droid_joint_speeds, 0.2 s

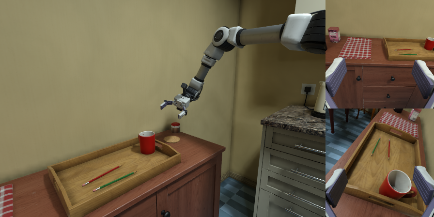R joints 109 55 78 58 -67 9, 555 -467 212, 55 77 -32, 83 -46 33, 96. L joints 121 48 100 82 -64 17, 597 343 321, 66 -75 -7, -75 -66 5, 96. Torso joints 797. Camera 522 342 412, 8 -97 -22, -100 -8 -2

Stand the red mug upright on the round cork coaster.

[0.10, 0.00, 0.35, 0.58, 0.56, 0.05, 0.00, 0.00, 0.00, 0.00, 0.00, 0.00, 0.00, 0.00, 0.000]
